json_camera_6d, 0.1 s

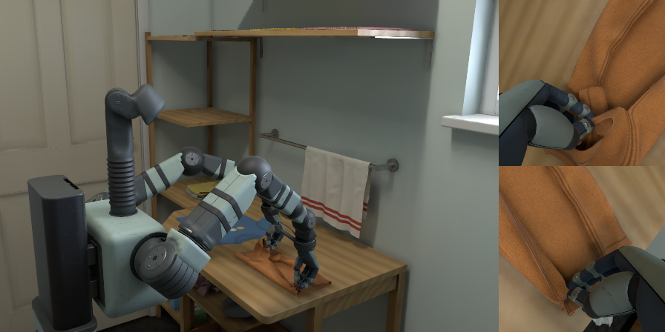R 141 348 1440, -43 90 -7, 70 39 60, 0, tips 13 39 102, 18 45 105, 7 46 106, -10 40 102. L 60 269 1626, -49 87 1, -77 -43 -48, 0, tips 13 -43 101, 19 -49 106, 2 -44 104, -11 -40 102. Base. Camera 726, 1 -97 -25
{"right": {"position": [0.141, 0.348, 1.440], "rotation": [-0.565, -0.204, 0.800, 0.705, 0.386, 0.596], "gripper": 0.000, "thumb": [0.013, 0.039, 0.102], "index": [0.018, 0.045, 0.105], "middle": [0.007, 0.046, 0.106], "ring": [-0.010, 0.040, 0.102]}, "left": {"position": [0.060, 0.269, 1.626], "rotation": [0.416, 0.241, -0.877, -0.766, -0.426, -0.481], "gripper": 0.000, "thumb": [0.013, -0.043, 0.101], "index": [0.019, -0.049, 0.106], "middle": [0.002, -0.044, 0.104], "ring": [-0.011, -0.040, 0.102]}, "base": [0.000, 0.000, 0.000]}

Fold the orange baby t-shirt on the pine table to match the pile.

{"right": {"position": [0.143, 0.350, 1.442], "rotation": [-0.565, -0.201, 0.800, 0.692, 0.411, 0.593], "gripper": 0.000, "thumb": [0.018, 0.069, 0.081], "index": [0.016, 0.023, 0.093], "middle": [0.004, 0.034, 0.099], "ring": [-0.010, 0.040, 0.102]}, "left": {"position": [0.065, 0.276, 1.631], "rotation": [0.390, 0.246, -0.887, -0.762, -0.455, -0.461], "gripper": 0.000, "thumb": [0.019, -0.069, 0.082], "index": [0.016, -0.023, 0.092], "middle": [0.004, -0.034, 0.099], "ring": [-0.011, -0.041, 0.102]}, "base": [0.000, 0.000, 0.000]}
